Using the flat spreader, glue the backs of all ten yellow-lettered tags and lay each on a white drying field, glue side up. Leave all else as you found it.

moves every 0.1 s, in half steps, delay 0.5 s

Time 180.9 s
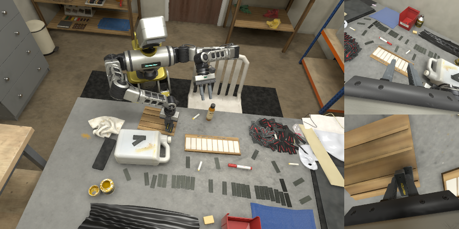C554 R509786430498600495597501475024e443701427 L557719429518564426403500476032e601704512

hold
R500502500
R500504500
hold
hold
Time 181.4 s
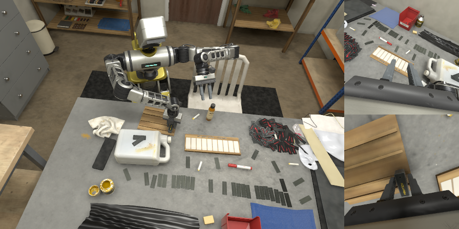C554 R513788429499600495596500473034e448703428 L557718429518564426403500476032e601704512

R498502499500500500468 L487502494500504513500
R498498499 L470504487503512526500
R500480500 L452506479506520543500
R501454498501500496500 L438506475506524558500
R496424493501494482500 L432504476505528566500
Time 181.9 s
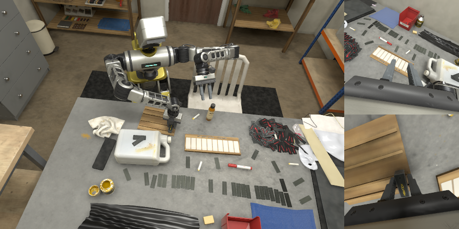C554 R513789429498600495596500473032e448703428 L557719429518564426403500476032e601704512

R491402483500488465500e405450489 L430502477506530571503
R488390478499482446500e366464487 L430500477506530571500
R486388477499476433500e342494491 L432496478506530571500
R483388474500474429500e339524500 L434494476506532573500
R485388475500476429500e357548510 L438494477506532573500
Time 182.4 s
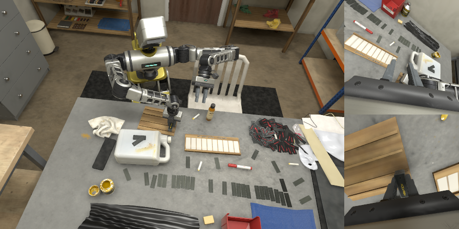C554 R513782429501600495597497474024e446701428 L545720424482567428407465491032e602707513

R484388476500476429500e376568516 L442492479506530571500
R480384477500476429500e401582519 L440490478508528571500
R478386477502476430500e425584520 L442490479507528569500
R478392477500478435500 L447492480506528564500
R481412480500482450500 L461492484504522551500
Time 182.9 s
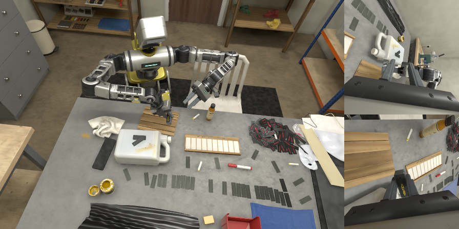C554 R509751423555583501583445493024e411696426 L527720418425539446449414509035e602714509

R485440487502488465500 L472494490502514534500
R495470494501494482500 L485498495501506517500
L494500498500502506500
R501500502501498498500
hold
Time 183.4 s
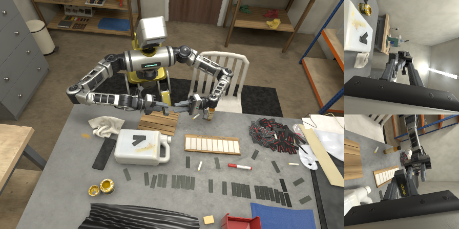C554 R503721417592536517535407506024e386716430 L512717411406486470512401508035e596735494

R500500500
hold
hold
L487496496
L473492492
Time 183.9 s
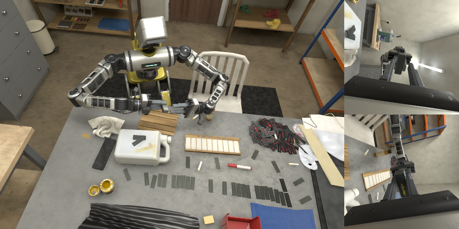C554 R502715416595524521523403507024e385723431 L509717410407475474524403507035e591743489

L463492491
L461492491
L462492489
L470492489
L483496495
hold
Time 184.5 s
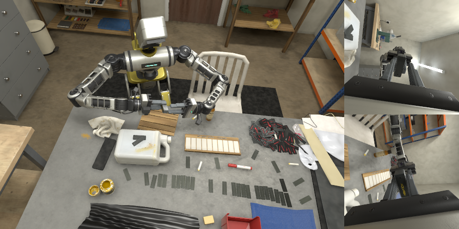C554 R502715416595524521523403507024e385723431 L506716409407475474524403507035e590743487

hold
L500500500501500498465
hold
L500500500500500500500
hold
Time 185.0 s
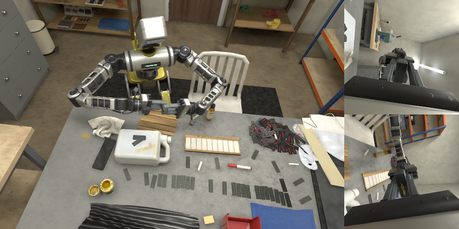C554 R502715416595524521523403507024e385723431 L498714407407476474524403507035e586742481

hold
hold
R500500500500500500513
hold
hold
hold
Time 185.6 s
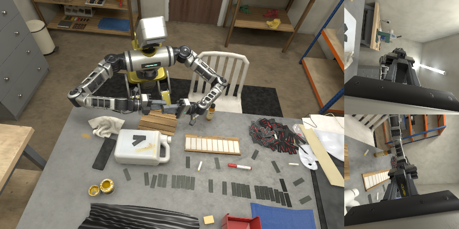C554 R502715416595524521523403507024e386723431 L498714407406476474523403506024e586742481

R490498497
R473494494
R457492491499506502497e465488521 L510504503
R453496490496514505500 L526512510499502498500
R469506493493524508496 L535526517491508487500
R494520498492534512500 L529548521483518472500
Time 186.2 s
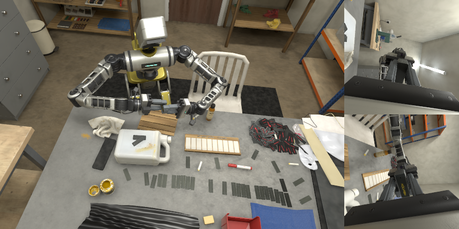C554 R502715416595524521523403507037e386723431 L498714407406476474523403506024e586742481

R510526501492536514494 L522558523482522463500
R514522502492532512500e493442510 L517552520483520466500
R513520504493530510500e502432509 L514544515484518468500
R513522506493528510500e509436505 L512542514484520470500
R512522503493528510500 L517552520480524463500
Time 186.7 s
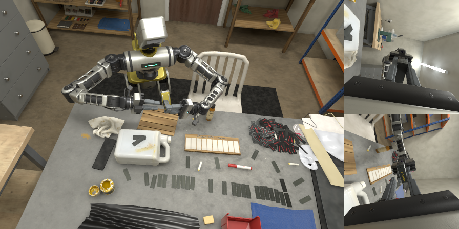C554 R492715414595528510527404507030e377719436 L502717409405479477519402509024e589742484

R512518503495526509500 L524568526475530451500
R508512500496520505497 L527576527469534443500
R502504499498512501500 L531578524468536440500
L535576523468536440500
L537576523468536440500e497460489
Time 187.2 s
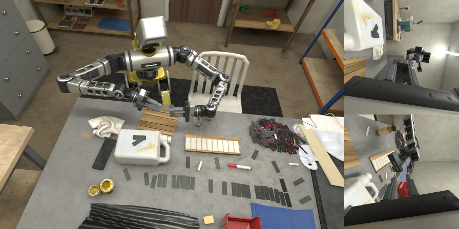C554 R496721414590538479540408504024e375704439 L507731414400508497492403524024e589736482

L537576522468536438500e497464491
L538574520470536439500
L540574518470536441500
L543576517468536440500
L543576517469534443500
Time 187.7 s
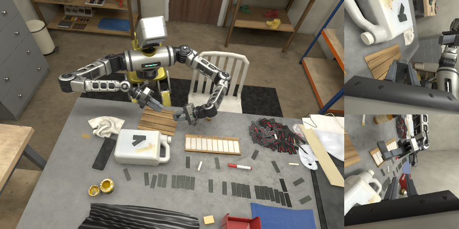C554 R497724415584541465544410501021e379702437 L514749420417553515461424553024e588727478

L539578516473532450500
L528572510481522465500
L515562505491510483500
L504544501
L500528500
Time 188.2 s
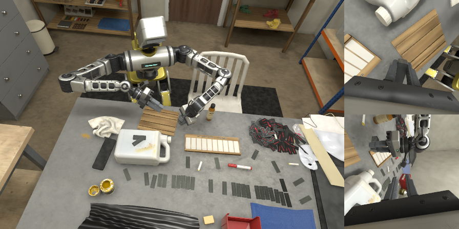C554 R497724415584541465544410501021e379702437 L525770426466593514455471584024e587721476

L500514500
L500508500500500500500
L500506500
hold
hold
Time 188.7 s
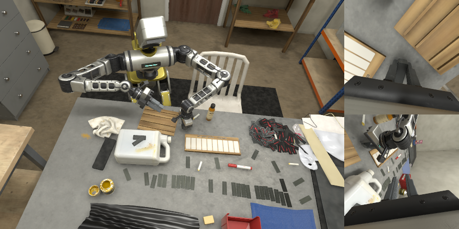C554 R497724415584541465544410501021e379702437 L532790429500600500468500595024e586724476

hold
L500502500
hold
hold
L500502500500500500513
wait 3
L500492500
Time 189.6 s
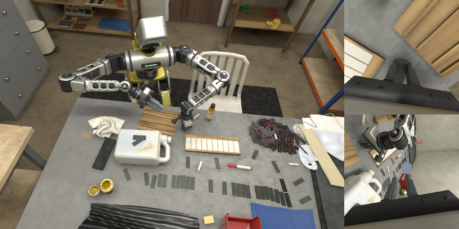C554 R497724415584541465544410501021e379702437 L532792429500600500468500595024e586725475

L500474500
L505452506500498500500
L512440514500492500500e514464515
L526442526500484500496
L541458544500476500500
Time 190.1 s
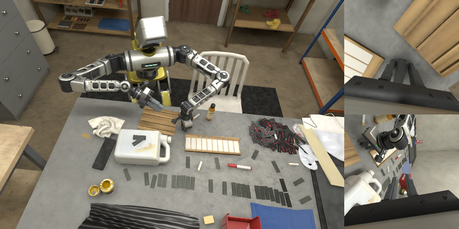C554 R497724415584541465544410501021e379702437 L532792429500600500468500595037e586725475

L557470561500466500497
L568472572502460501500
L567476570502460501500
L553486560500466500500
L536502540501478498500
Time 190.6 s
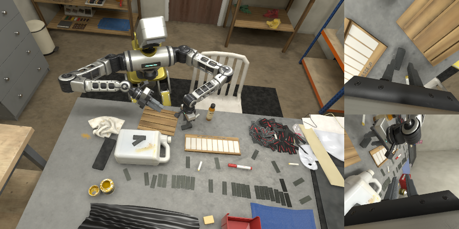C554 R497724415584541465543410501021e379702437 L536779433500600500460500592033e590719479

L520520518502490499500
L507526506502496501497
L501514502500500500497
hold
L500500500500500500500
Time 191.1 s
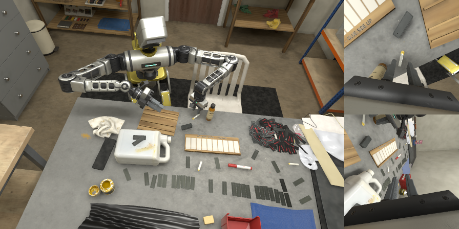C554 R497724415584540465543410501021e379702437 L552773451500600499432500574030e601717503

hold
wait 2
L496520499500502500500
L494544498500504500500
L496558499500504500500
L500560500
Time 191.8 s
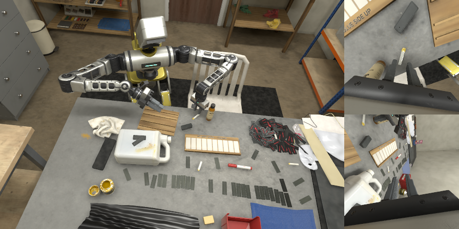C554 R497724415584541465544410501021e379702437 L554777452500600500430500572027e602718506

L500548500
L500530500
L500514500
hold
hold
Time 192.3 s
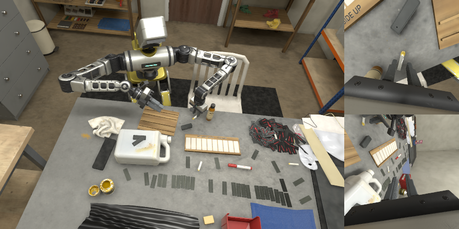C554 R497724415584541465544410501021e379702437 L553787452500600500432500573027e601721505

L500502500500500500473
hold
hold
hold
hold
hold
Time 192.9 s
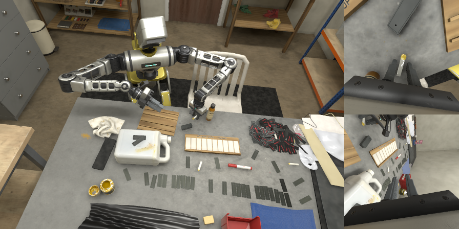C554 R497724415584541465544410501021e379702437 L553792452500600500432500573027e601724504

R516500503 L500482500e499486498
R531500507 L499458498
R549500512 L494430492501494502500
R557502513499500502500 L488414484505484504500
R551502511e553488476 L477412466508468509500
R537500509 L463418449511452514500
R519498506 L454420438514440517500
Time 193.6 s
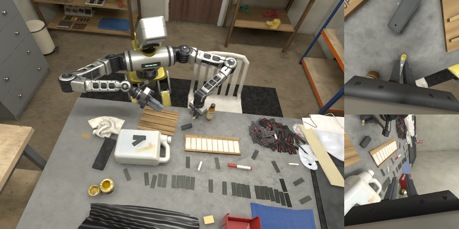C554 R499724415584541465543410501021e380702436 L553791452500600500432500573010e601723504

L449422433516434517500e467464434
L450422431516430517500e466464440
L450422431515430519500
L450422429515430519500
L450422429515432519500
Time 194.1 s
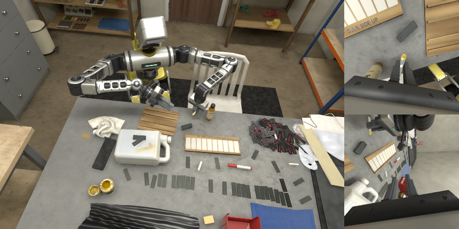C554 R511724418584541465544410501021e393700430 L549772446495600503420494560010e599716497

L450424429514434517500
L455430433512438516500
L465444448509452513500
L477460464506468508500
L489480482503484505500
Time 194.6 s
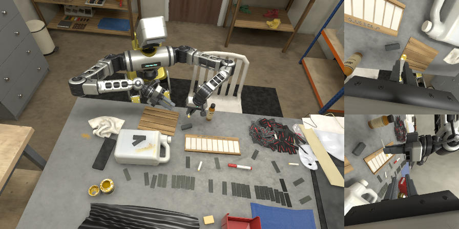C554 R512724418584541465544410501021e394700429 L536750428473596508404473498010e590708481

hold
hold
hold
hold
R512506493 L500500500
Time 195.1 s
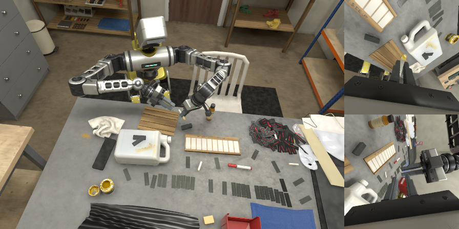C554 R512724418584541465544410501021e394700429 L524731410457590500425464445010e580701471

R524512488500500500496
R534516485
R536516486498500499500
R535516487
R529514488
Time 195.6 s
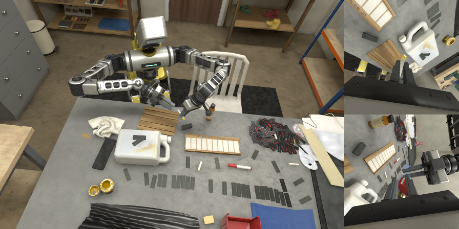C554 R512724418584541465544410501021e394700429 L523730410456590499426463443010e580701471

R517508492
R505502497499500498497
R500500500499500498497
hold
hold
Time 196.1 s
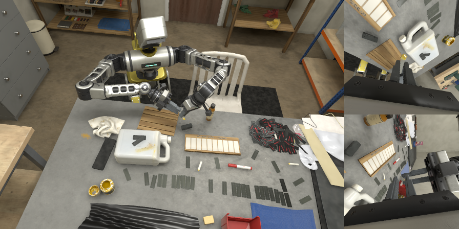C554 R521728415584541465544410502017e402703426 L523730410456590499426463443010e580701471

R500500500500500500486
hold
hold
hold
L500500500501500498512
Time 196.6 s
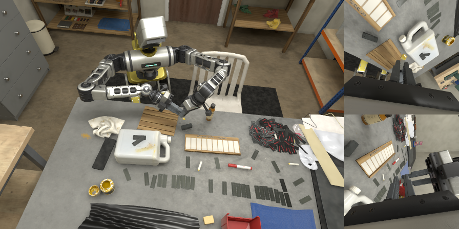C554 R523729414585540464543410502014e404704425 L523730410456590499426463443010e580701471

hold
L500500500500500500500
hold
L504490499
L513474500
R492500493502502499500 L519476506496508499500
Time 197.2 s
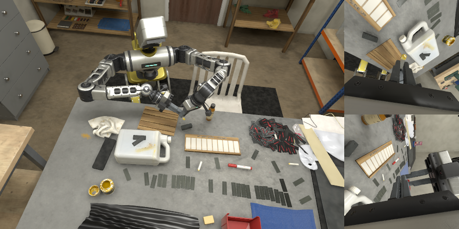C554 R523729414585539464543410502001e404704425 L523730410456590499426464443010e580701471

R477504479509510497500 L521498513490520497500
R454512457517520492500 L522528517485536495503
R433518436525530487500 L520554523479550494500
R415520421532540482500 L519566528473558494500
R407522414539546482500 L520572531471564493500
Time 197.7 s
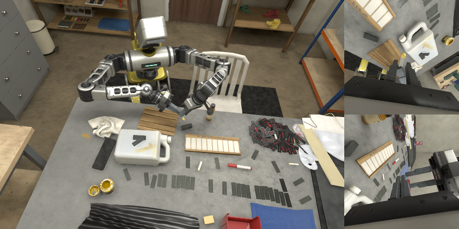C554 R522729414585540464543410502001e404704425 L525727410456590499426463444022e580700471

R403526413541550481500e445522525 L521572529471566493500e529530529
R403526411542552479500 L521572527471568493500e526528531
R403526411544554478500 L521570529469568493504e529536536
R405526413544554478500 L521570529469568493500
R404526417544554478500 L521570529469568493500
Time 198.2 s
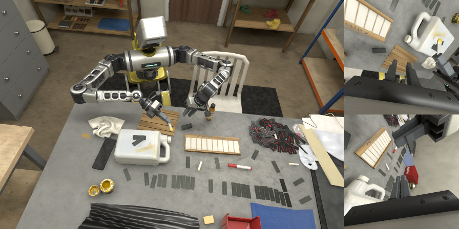C554 R506733398578540452529409471001e392711428 L531738416461592499409461487025e586706476

R404528417544554478500 L519572528471566493500
R404526417544554480500 L519572528471566493500
R404528417544554480500 L521572529471564493500
R403528419544554480500 L518562524475552493503
R403528419542552479500 L511544518483538495500
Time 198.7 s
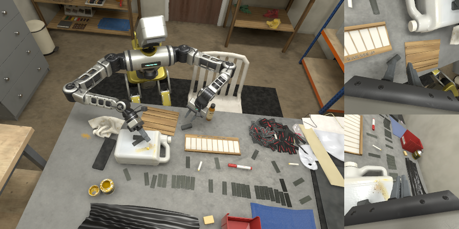C554 R479740374558550436486428432001e380716434 L536758424466594495421474555029e593715485

R403526419540550478500 L507526511490524497500
R405526420537546482500e538494476 L505512506e501504504
R417524429532540484500 Le501498502
R432520442524532488500
R453524461517520492500
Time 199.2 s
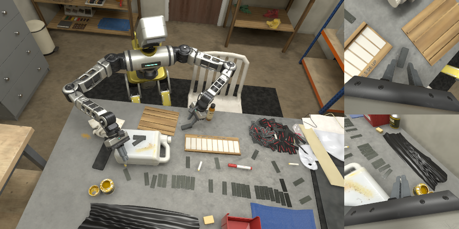C554 R453748351537568437438468429001e379718435 L541776431468594490462497592032e598724496

R477534481507510498500
R492530493502504501500
R497514497
hold
R500500500
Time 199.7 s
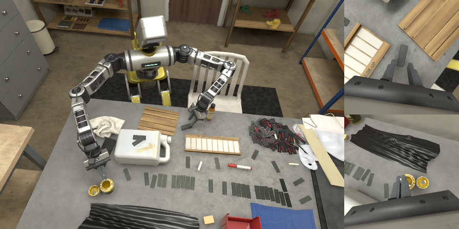C554 R431755332527581448413499451001e389718429 L542778432468594489468500595032e599724498

hold
hold
R500514500
R500530500
R501548502
R501556502
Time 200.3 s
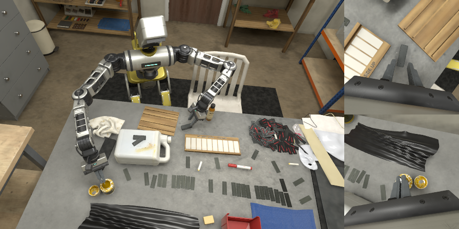C554 R429760331526582450411500454001e393720427 L542778432468594490468500595032e599724498

R501550502
R502536501498500499500
R502518501
hold
hold
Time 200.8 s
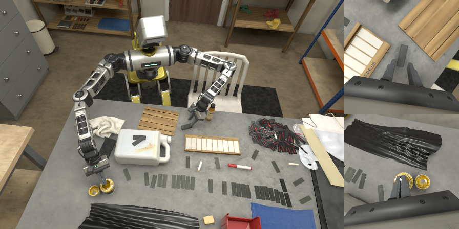C554 R429767331526582449411500454001e392722427 L542778432468594489468500595032e599724498

hold
R500498500
hold
R500498500
hold
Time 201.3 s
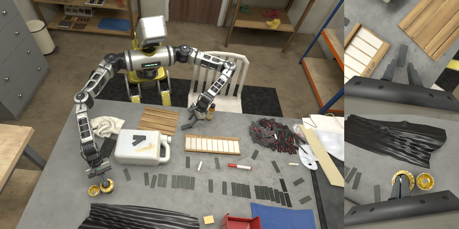C554 R430774331526582449411500454001e392726428 L542778432468594489468500595032e599724498

hold
R500498500
hold
R500498500
R500498500
hold
R500498500
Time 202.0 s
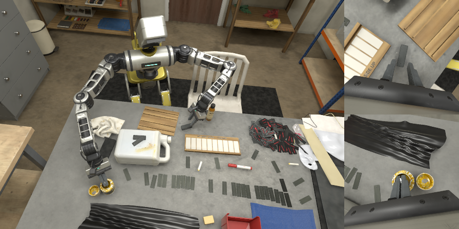C554 R430774331526582449411500454001e392726428 L542778432468594490468500595032e599724498

R500496500
hold
R500498500
R500498500
hold
R500498500
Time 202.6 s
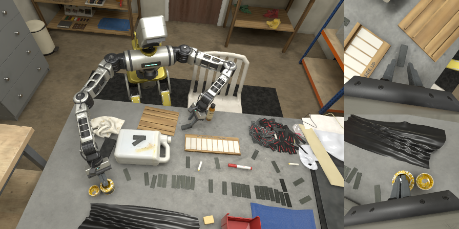C554 R430773331526582449411500454001e392726428 L542778432468594490468500595032e599724498

R500496500
hold
hold
R498498499
hold
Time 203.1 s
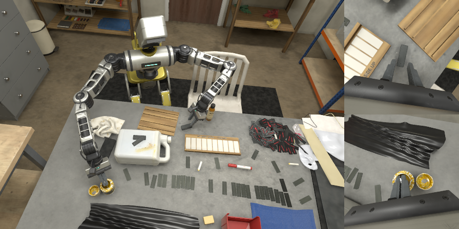C554 R430772331526582449411500454001e392726428 L542778432468594490468500595032e599724498

R500496500
hold
hold
R500498500
R500494500
R500476500
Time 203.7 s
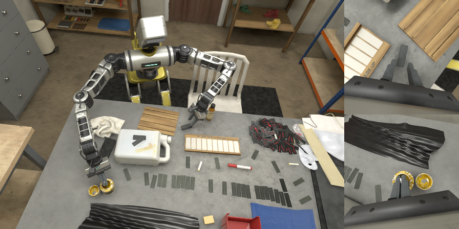C554 R429771331526582449411500454001e392725428 L542778432468594490468500595032e599724498

R502452501
R510428509501500498500e492462500
R521412521503502497500
R541412539504502493500
R558422557505502489500
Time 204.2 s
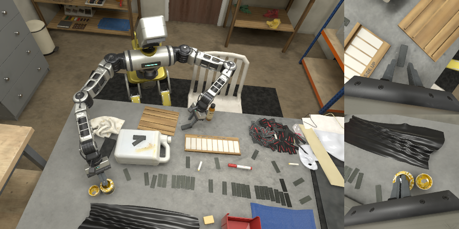C554 R429771331526582449411500454001e392725428 L542778432468594490468500595032e599724498

R574440574506504485500
R586454588507504483500
R595474595507504483500e480490513
R598490598507504483500e487492509
R600498599507504483500e498500501
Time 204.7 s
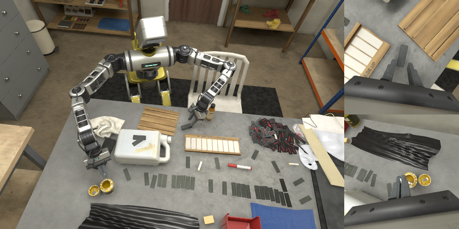C554 R434751336528582450411503455001e389716429 L542778432468594490468500595032e599725498

R600502599507502483500e507498496
R600502600507502483500
R598502600507504483500
R598500598507504483500
R598500598507502483500
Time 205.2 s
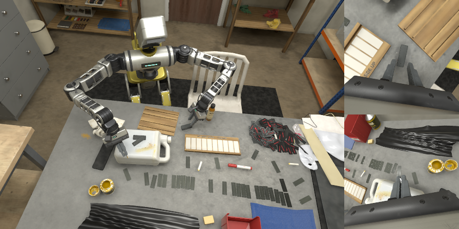C554 R457740360538579452411518459001e383712432 L542778432468594490468500595032e599725498

R595500595507502483500e552494478
R590506589507504483500
R582524581506504485500
R572548574506504485500
R560574559506502485500
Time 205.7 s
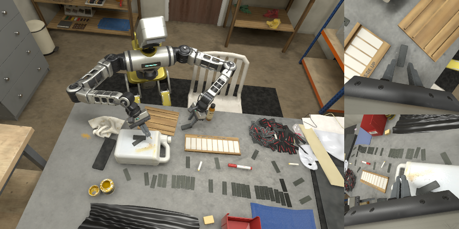C554 R481740384547576455413532463001e389712429 L542778432468594490468500595032e599725498

R550594550506502485500
R545602545505504485500e534576498
R541602544505504485500e532580505 Le500494500
R532580534503502488500e524568509
R520554523502502492500e514548508
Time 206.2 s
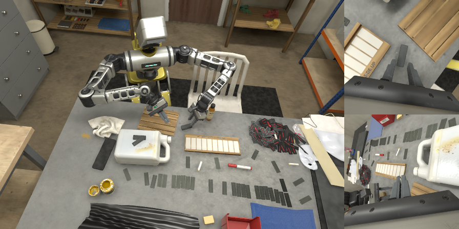C554 R507746410557570457418548469001e405715423 L542778432468594490468500595032e599725498

R510528509501500496500 L500502500
R503510503
hold
hold
R508500502 L502516501
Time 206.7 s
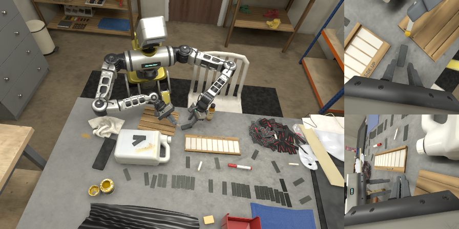C554 R519771422565564459424560474001e415735424 L542778432468594489468500595032e599724498

R517500505500502500500 L503530503499500502500
R531502509499504498500 L503532503
R540502512 L500526500
R544504515496502499500 L500518500
R542508514e551504505 L500510500
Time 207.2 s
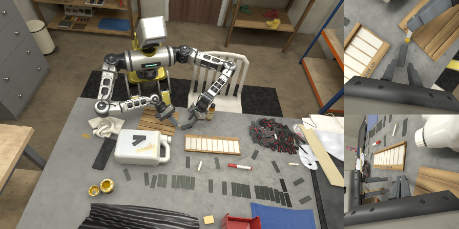C554 R521774424566563459425561474001e416738424 L542779432468594489468500595032e599724498

R536510513498502499500
R527510508 L500502500500500500468
R521510508 L500500500
R521508506
R521506508
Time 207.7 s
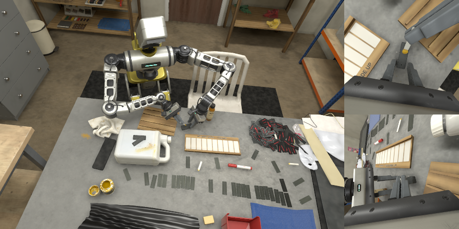C554 R529775427566562457425562475001e425741425 L542785432467594489468500595032e599727499

R517506507
R503506503
R485506495
R471506491
R464506487e465492492
